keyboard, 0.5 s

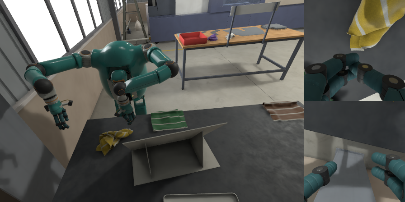R -525 555 578, 1 100 -3, 33 -3 -94, 50, tips 0 -34 145, 12 33 146, -12 33 146. L -191 637 638, 2 100 -1, -83 2 55, 0, tips 0 0 143, 12 -1 145, -12 1 145. Base. Camera 720, -5 61 79, 100 9 0

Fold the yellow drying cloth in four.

L> z110 thumb 0 71 3 index 0 -61 5 middle 0 -70 3
